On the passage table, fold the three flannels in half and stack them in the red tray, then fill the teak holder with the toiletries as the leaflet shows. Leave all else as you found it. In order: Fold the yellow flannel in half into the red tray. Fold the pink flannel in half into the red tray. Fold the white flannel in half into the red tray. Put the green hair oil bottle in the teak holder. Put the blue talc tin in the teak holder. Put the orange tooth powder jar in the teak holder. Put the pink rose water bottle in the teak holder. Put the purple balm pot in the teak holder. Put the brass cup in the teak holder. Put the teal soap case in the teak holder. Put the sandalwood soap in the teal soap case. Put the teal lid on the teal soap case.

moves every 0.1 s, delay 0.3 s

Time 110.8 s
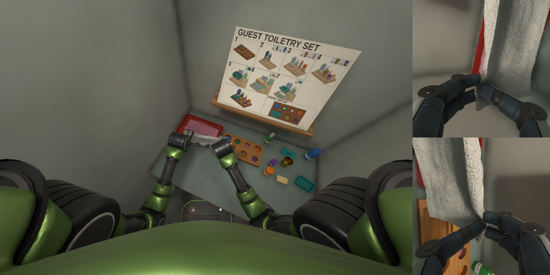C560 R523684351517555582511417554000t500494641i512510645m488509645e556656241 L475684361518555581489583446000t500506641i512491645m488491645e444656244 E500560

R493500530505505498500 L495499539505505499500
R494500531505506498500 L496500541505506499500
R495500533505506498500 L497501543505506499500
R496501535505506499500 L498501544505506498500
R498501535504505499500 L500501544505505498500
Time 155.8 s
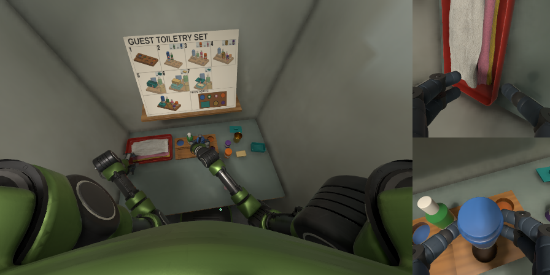C560 R489696353508567574599500490045t500468645i512531646m488531646e556656243 L389697321491580560511560421053t500536646i512466647m488466647e450656239 E500560

R468500491500497500500
R470499495
R472501498
R473500504
R474501508
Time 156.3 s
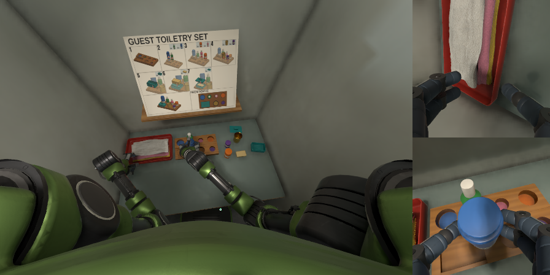C560 R474696349504567574600499495045t500468645i512531646m488531646e552656247 L389697320492580560511560421053t500536646i512466647m488466647e450656239 E500560

R475501512
R477501514
R481501515
R485501515
R490501514
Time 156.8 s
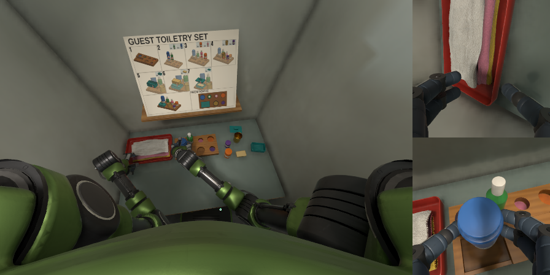C560 R461697351503567574600499496045t500468645i512531646m488530646e544655254 L389697320492580560511560421053t500536646i512466647m488466647e450656239 E500560

R494502514
R496502513
R497502513
R497502512
R498502510
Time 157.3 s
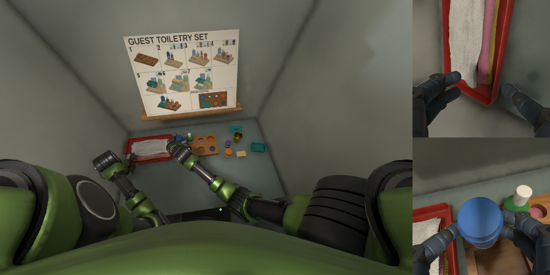C560 R455698357503567574600499496045t500468645i512531646m488530646e537653260 L389697320492580560511560421053t500536646i512466647m488466647e450656239 E500560

R499501508
R499500505
hold
R500500500
hold
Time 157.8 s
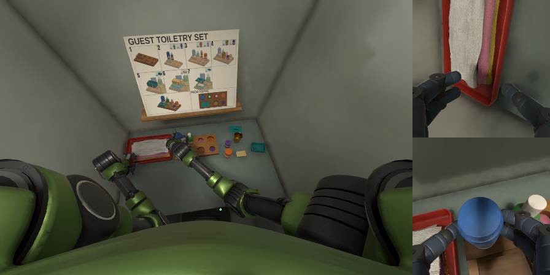C560 R453699363503567574600499496045t500468645i512531646m488531646e533651264 L389697320492580560511560421053t500536646i512466647m488466647e450656238 E500560

hold
hold
R501500498499500500500
R501501498
R501502498499500501500
R500503499499500501500
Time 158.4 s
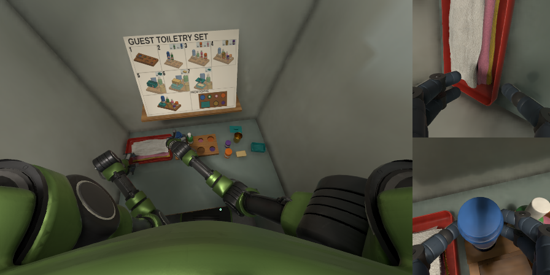C560 R453700364503567574600499496045t500468645i512531646m488530646e533651264 L389697320492580560511560421053t500536646i512466647m488466647e450656238 E500560

R501504499
R501504499
R501504499
R501503499
R500502499
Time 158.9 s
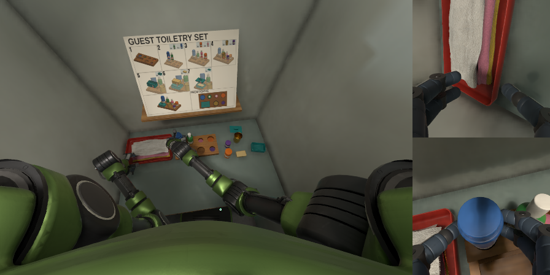C560 R453701364503568573600500496045t500468645i512531646m488530646e533651265 L389697320492580560511560421053t500536646i512466647m488466647e450656238 E500560

R501501499
hold
hold
hold
hold
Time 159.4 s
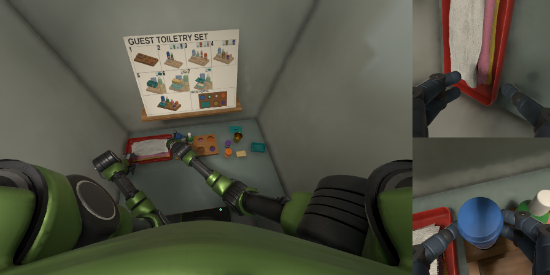C560 R453703364503568573600500496045t500468645i512531646m488531646e532651265 L389697320492580560511560421053t500536646i512466647m488466647e450656238 E500560

R500500499
R500501499
R500503499
R501504499
R501505499
R501505499
R501504499
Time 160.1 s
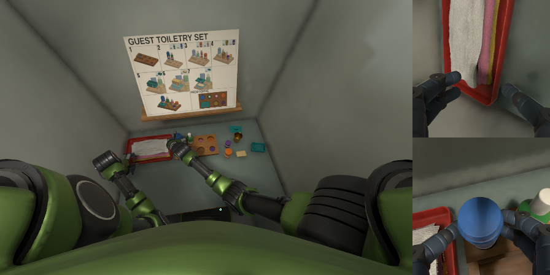C560 R453704364503568573600500496045t500468645i512531646m488530646e532651265 L389697320492580560511560421053t500536646i512466647m488466647e450656238 E500560

hold
hold
hold
R502503499t500505499i500496499m500496499
Rt500501500i500500501m500500501
Rt500499500i500501500m500501500
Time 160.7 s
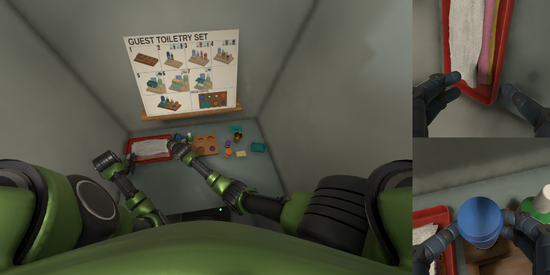C560 R453705364503568573600500496045t500468645i512531646m488530646e532651265 L389697320492580560511560421053t500536646i512466647m488466647e450656239 E500560

Rt500497500i500503500m500503500
Rt500496500i500504500m500504500
Rt500495500i500505500m500505500
Rm500504500
Rm500503500
hold
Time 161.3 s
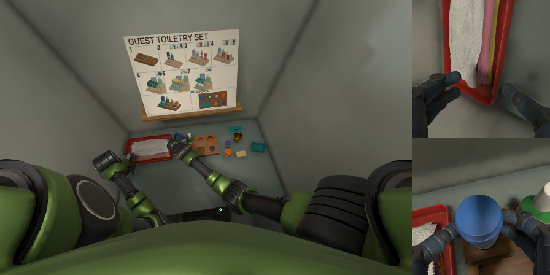C560 R453706364503568573600500496052t500465645i512534646m488533646e532651265 L389697320492580560511560421053t500536646i512466647m488466647e450656239 E500560

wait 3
R500497497
R500495495
R500492492
R500490490i500501500m500501500
R500488487
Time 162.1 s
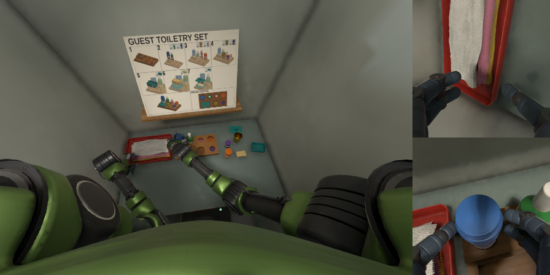C560 R453706363503568573600500496059t500461645i512537646m488537646e532651265 L389697320492580560511560421053t500536646i512466647m488466647e450656238 E500560

R501487484
R503486481
R504485478
R506485473
R508485470
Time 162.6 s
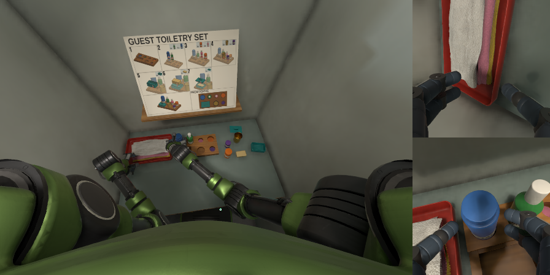C560 R453702359503568573600500496059t500461645i512538646m488538646e534652262 L389697320492580560511560421053t500536646i512466647m488466647e450656239 E500560

R511488471
R516492475t500499500m500501500
R524494480
R534496484500499500500
R546496488
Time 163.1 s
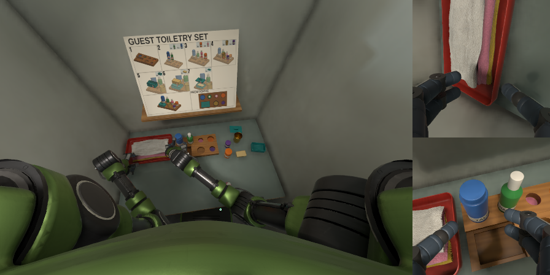C560 R455696347503568573600500496060t500461645i512538646m488538646e540654255 L389697320492580560511560421053t500536646i512466647m488466647e450656239 E500560

R554497490501498500500i500501500
R560497491501498500500
R563498492501498500500
R564498492501498500500
R562499492501498500500t500499500m500501500
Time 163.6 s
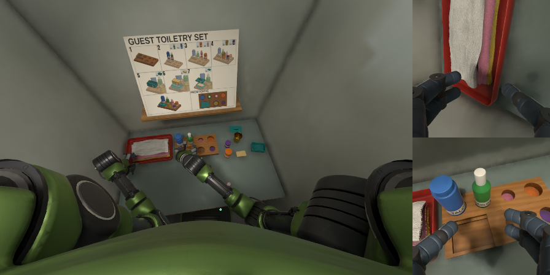C560 R472694341501568573600500498061t500460645i512538646m488539646e553656246 L389697320492580560511560421053t500536646i512466647m488466647e450656239 E500560

R559499491
R556501490501499500500
R556502488501499499500
R557504487501498499500
R556505487
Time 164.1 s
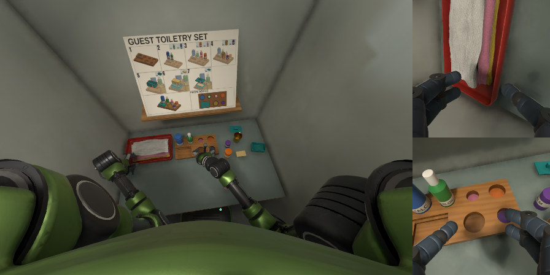C560 R499694338498568573600501502062t500460645i512539646m488539646e567654229 L389697321492580560511560421053t500536646i512466647m488466647e450656239 E500560

R555507488501498500500i500501500
R549508490
R543509491
R533510495
R524511498
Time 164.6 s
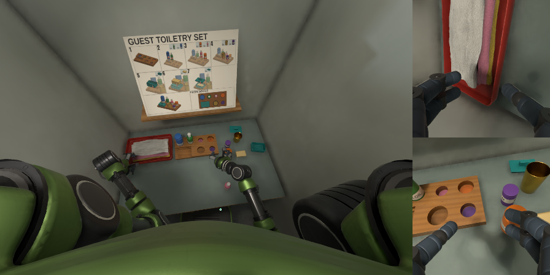C560 R523696333496567574600501504062t500460645i512539646m488539646e565649211 L389697321491580560511560421053t500536646i512466647m488466647e450656239 E500560

R517514500
R513516501
R510516501
R507512501
R504507500
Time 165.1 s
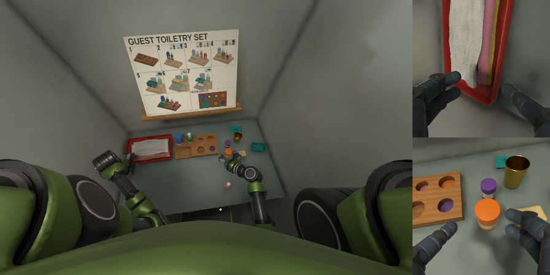C560 R535701331496567574600500505062t500460645i512539646m488539646e555648206 L389697321491580560511560421053t500536646i512466647m488466647e450656239 E500560

hold
R501501499
hold
hold
R500501501
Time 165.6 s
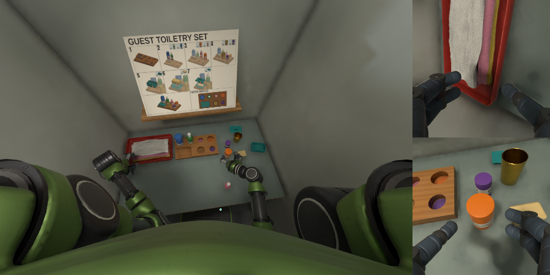C560 R537705332496567574600500505062t500460645i512539646m488539646e553648207 L389697321491580560511560421053t500536646i512466647m488466647e450656239 E500560

R500503503m500499500
R500505505
R500507507t500501500i500500501
R500510509i500499500
R499511511i500499500
R499512512t500504500i500497500m500497500
R499512512t500501500i500500501m500499500
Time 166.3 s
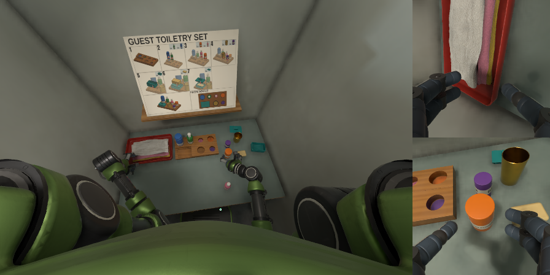C560 R537707333496567574600500505062t500460645i512539646m488539646e553649209 L389697321491580560511560421053t500536646i512466647m488466647e450656239 E500560

R500511512t500504500i500497500m500497500
R500510510t500501500i500499500m500499500
R500507507t500500501
R500506504t500499500
hold
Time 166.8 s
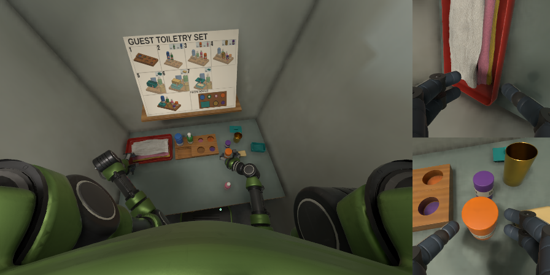C560 R537712339496567574600500505058t500462645i512538647m488537646e553651215 L389697321491580560511560421053t500536646i512466647m488466647e450656239 E500560

hold
hold
Rt500504500i500496500m500496500
Rt500505500i500495500m500495500
Ri500495500m500495500
Rt500505500i500495500m500495500
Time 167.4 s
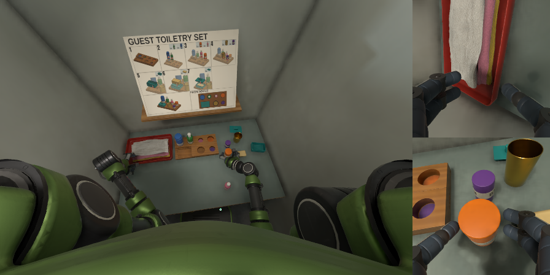C560 R537715341496567574600500505057t500463645i512537647m488536646e554652218 L389697321491580560511560421053t500536646i512466647m488466647e450656239 E500560

Rt500505500i500495500m500495500
Rt500505500i500495500m500495500
Rt500499500i500499500m500495500
Rt500502500i500498500m500498500
Rt500507498i500495499m500496499
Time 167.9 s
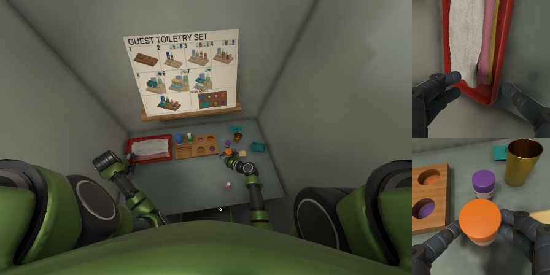C560 R537715341496567574600500505043t500470645i512530647m488529647e554652218 L389697321491580560511560421053t500536646i512466647m488466647e450656239 E500560

Rt500512497i500492498m500494498
Rt500512497i500492498m500493498
Ri500491498m500492498
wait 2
R500498500
R500497500
R500495500
R500493499
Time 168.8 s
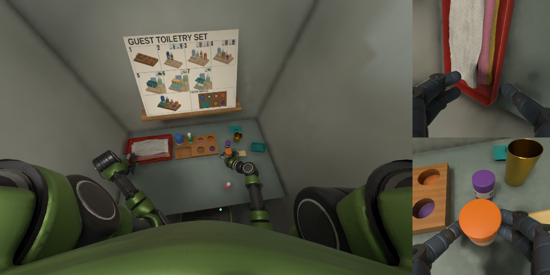C560 R537715341496567574600500505040t500471645i512529647m488528646e554652218 L389697321491580560511560421053t500536646i512466647m488466647e450656239 E500560

R500491499
R499489499
R497486500500500499500
R493484501499500499500
R489483503
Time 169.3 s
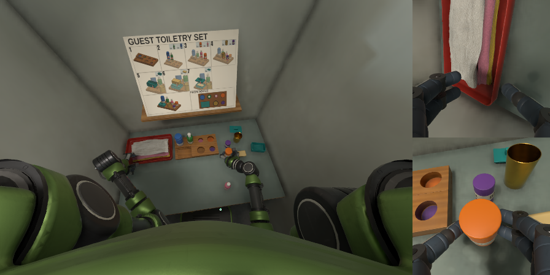C560 R537712341496567574600500505040t500471645i512529647m488528646e554652217 L389697321491580560511560421053t500536646i512466647m488466647e450656239 E500560

R485486505499499499500
R480489509499498500500
R474492512500496500500
R469494517500495500500
R467495520500494500500
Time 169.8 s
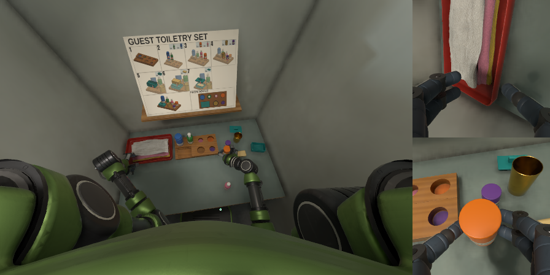C560 R533706342497568573600499505040t500471645i512529647m488528646e555652217 L389697321491580560511560421053t500536646i512466647m488466647e450656239 E500560

R468496523500495500500
R470497524500496500500
R474499527
R478499530
R482501532500499501500
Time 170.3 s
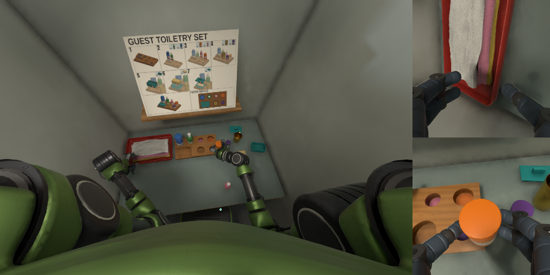C560 R519704351492568573599499512040t500471645i512529647m488528646e558654227 L389697321491580560511560421053t500536646i512466647m488466647e450656239 E500560

R484501531
R488502527
R491503522
R495504516
R497505511
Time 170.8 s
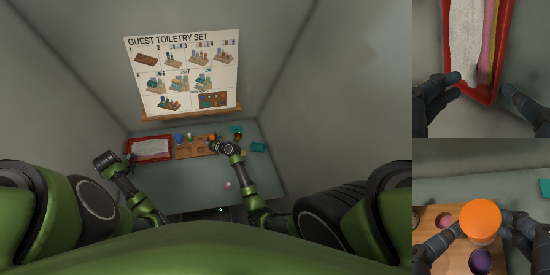C560 R510705364490568572599499514040t500471645i512529647m488528646e555656242 L389697320491580560511560421053t500536646i512466647m488466647e450656239 E500560

R499505507
R499504505
hold
hold
R501500499
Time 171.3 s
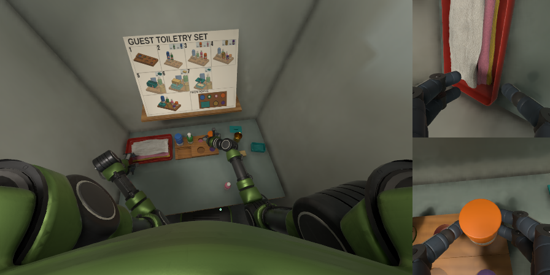C560 R508707370490568572599499514040t500471645i512529647m488528646e553656250 L389697320491580560511560421053t500536646i512466647m488466647e450656239 E500560

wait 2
R500501499
R500502499
R500503499500500499500
R500504498
R500504498
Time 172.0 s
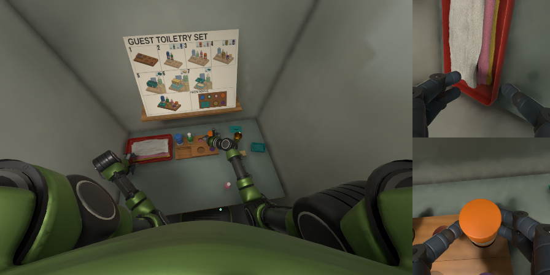C560 R508708371490568572599499514040t500471645i512529647m488528646e553656251 L389697320492580560511560421053t500536646i512466647m488466647e450656239 E500560

R500504499
R500504499
R500504499
hold
R501501499
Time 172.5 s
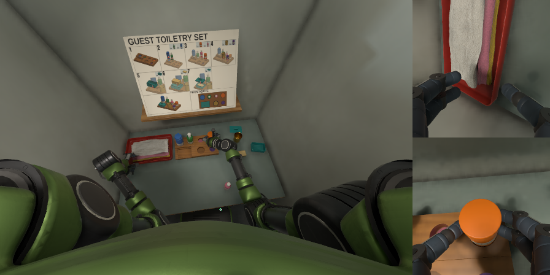C560 R508710371491569572599499514040t500471645i512529647m488528646e553656251 L389697320492580560511560421053t500536646i512466647m488466647e450656239 E500560

R501500499
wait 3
R500500499
R500501499
R500502499
R501503500
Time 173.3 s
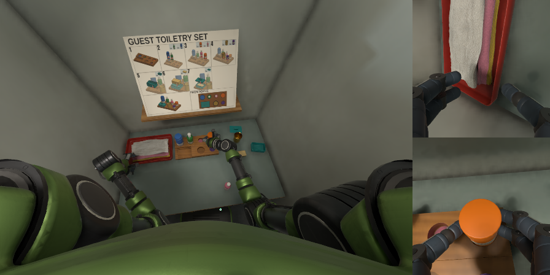C560 R508711371491569572599499514040t500471645i512529647m488528646e553656251 L389697320491580560511560421053t500536646i512466647m488466647e450656239 E500560

R501504500
R501504499
R500503499
hold
R500502499
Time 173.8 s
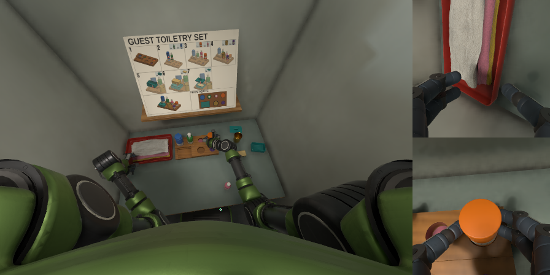C560 R508713371491569572599498514040t500471645i512529647m488528646e553656252 L389697320492580560511560421053t500536646i512466647m488466647e450656239 E500560

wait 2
Rt500505499i500495499m500495499
Rt500499500i500499500m500499500
Rt500498500i500501500m500502500
Rt500497500i500503500m500503500
Rt500497500i500504500m500504500
Rt500494500i500506500m500506500
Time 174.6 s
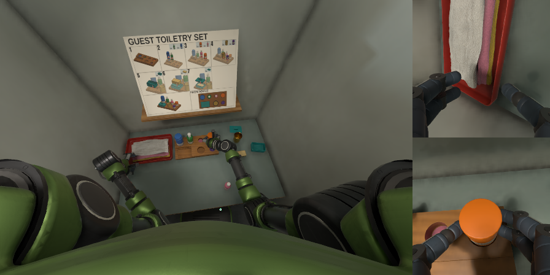C560 R508713371491568573599499514042t500470645i512529647m488529646e553656252 L389697321492580560511560421053t500536646i512466647m488466647e450656239 E500560

hold
Rm500504500
Rt500498501
hold
hold
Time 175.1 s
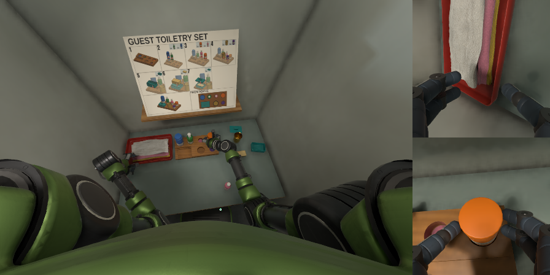C560 R508713371491569572599498514053t500464645i512535647m488534647e553656252 L389697320492580560511560421053t500536646i512466647m488466647e450656239 E500560

hold
R501498498 L505500499500499500500
R501496497 L511501499499498499500
R501494495 L521503499498497498500
R501491493 L530504500498496497500
R501489490 L540505500497495496500
R502487489 L547506499497494495500t500501500i500499500m500499500
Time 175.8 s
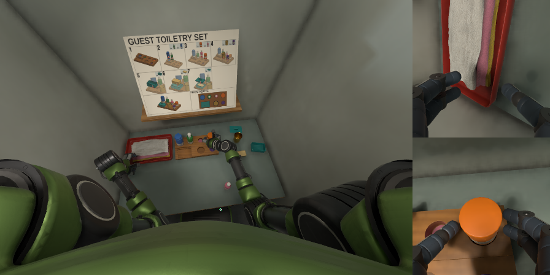C560 R508713371491569572599499514057t500462646i512536647m488536646e553656251 L391698320491580559513560421053t500536646i512466647m488466647e451656238 E500560

R502487488 L552507499496493494500
R502487488 L555507498496492493500
R502488488 L556506498496492493500
R502488488 L556505497497493492500
R502492488 L553503497498494492500
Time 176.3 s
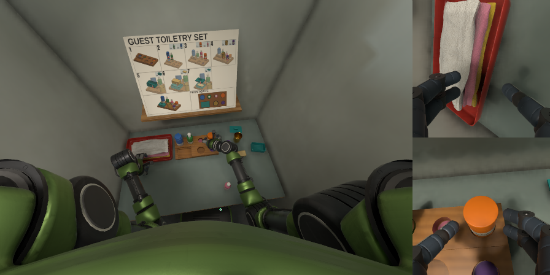C560 R508708367491569572599499514057t500462646i512536647m488536646e554656247 L410700321491584554524555420054t500536646i512465647m488465647e453655231 E500560

R502494489 L550501496498494492500i500499500
R503496490 L547499494499494492500
R506497490 L547499491499495492500
R509498490 L547498488499495491500
R511498490500500501500 L548497486499495490500t500501500m500499500
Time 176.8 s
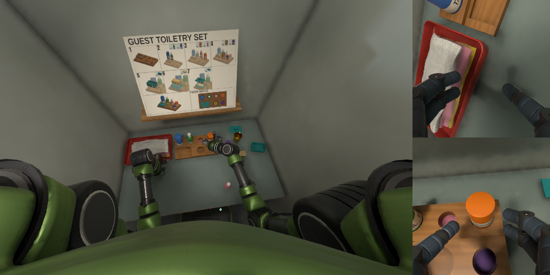C560 R509704362491569572599499514057t500462646i512536647m488536646e555656242 L433702319494587549538548421054t500536646i512465647m488465647e450653223 E500560

R513498490 L548495484500495489500
R515498491 L549495483500495488500
R517498491499500500500 L549495481500495488500
R518498491 L548496481500495488500i500499500m500499500
R518498492 L548497480500495488500
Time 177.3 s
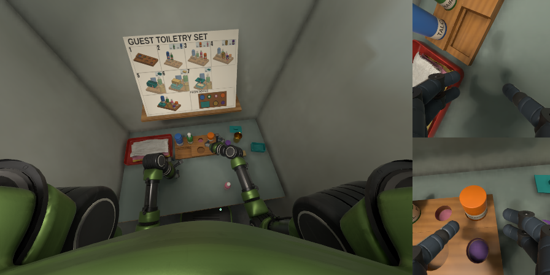C560 R513703358490569572599499514057t500462646i512536647m488536646e556656237 L454701314502588548550541424055t500537646i512464647m488464647e445651216 E500560

R517499493 L547497480500496488500
R517499493500500501500 L546497480500496488500
R517500493 L545498479501496488500
R516500494 L545499479501497488500
R516501495 L545500479501497488500
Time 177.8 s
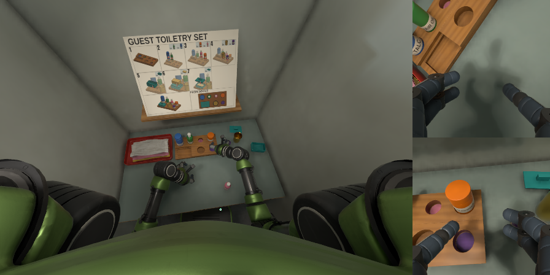C560 R521703355490569572599500514057t500462646i512536647m488536646e556655233 L475700306513587548562531428056t500537646i512464647m488464647e435648209 E500560

R517502495 L546502478501498487500
R518504495 L548503476501498486500
R519505496 L550505474502498486500
R519506496 L550505474502498486500
R519506496 L548505474502498486500
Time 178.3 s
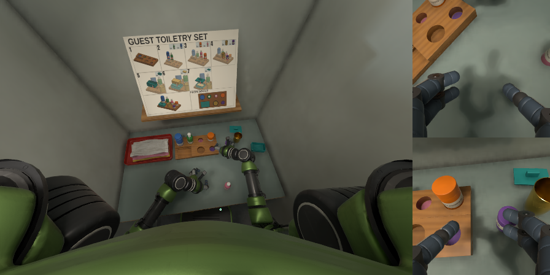C560 R528704353489569572599501514057t500462646i512536647m488536646e555655230 L495700297525583550570520431056t500537646i512464647m488464647e422646209 E500560

R518506496 L545505475502498486500
R516506497 L541505478502498488500
R513505497 L535505481501499489500
R510504498 L526503485501499492500
R507503499 L518502489501500494500
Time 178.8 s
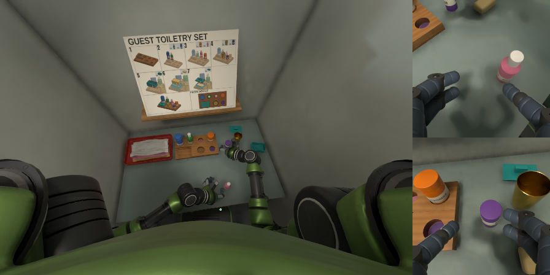C560 R536706351489569572599501514057t500462646i512536647m488536646e554655229 L516702286539575553575507435056t500537646i512464647m488464647e409646221 E500560

R504501499
hold
hold
hold
L500500499
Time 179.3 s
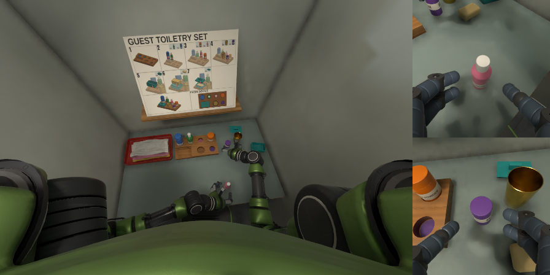C560 R539708350489569572599501514057t500462646i512536647m488536646e552655229 L525703281545571554576500435056t500537646i512464647m488464647e407647231 E500560

hold
L501500500
L502501501
L503504503
L505507505
L506509507
L508510508
L508511509
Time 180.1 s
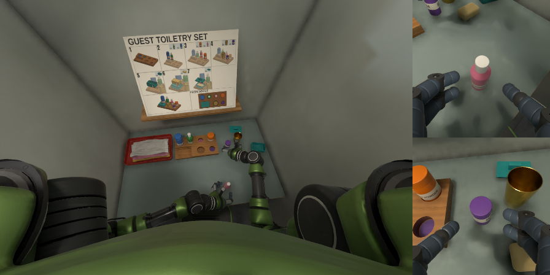C560 R540708350490569571599500514057t500462646i512536647m488536646e552655229 L526704282546571554576500435056t500537646i512464647m488464647e408648231 E500560

L508512509
L508512509i500501500m500501500
L507511508
L506509507
L505506505
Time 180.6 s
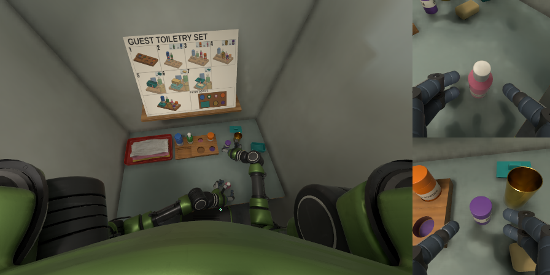C560 R540708350490569571599500514057t500462646i512536647m488536646e552655229 L529709285546571554576500435056t500537646i512464647m488464647e413650231 E500560

L503504503
hold
hold
L500500499
hold
